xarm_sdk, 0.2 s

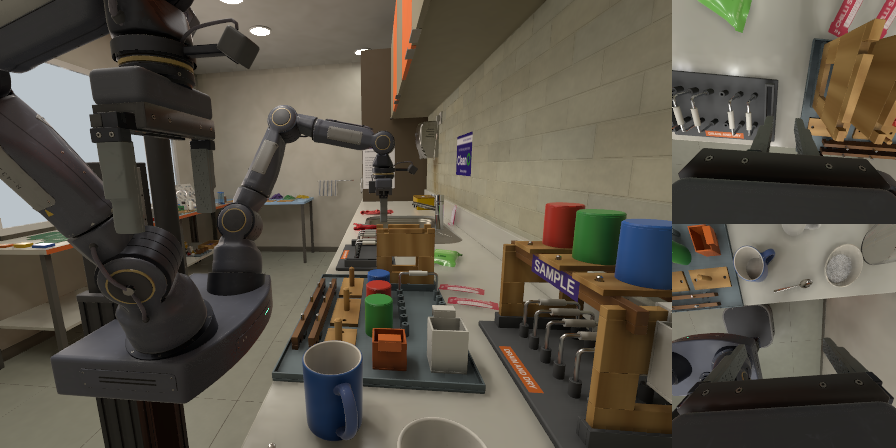R 260 -384 304, 0 0 -100, 0 -100 0, 110. L 484 299 183, 0 0 -100, 0 -100 0, 30. Base. Camera 467 -680 341, -13 98 -18, 99 13 -3
right.set_servo_cartesian([260.5, -384.2, 303.8, 180.0, 0.1, 0.0])
right.set_gripper_position(850)
left.set_servo_cartesian([484.1, 299.2, 183.1, -179.8, 0.0, -0.2])
left.set_gripper_position(229)
base.move(0.0, 0.0, 0.0)

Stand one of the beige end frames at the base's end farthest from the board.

right.set_servo_cartesian([260.2, -384.1, 303.9, 180.1, 0.1, 0.0])
left.set_servo_cartesian([512.2, 254.7, 203.7, -179.9, -0.1, -0.2])
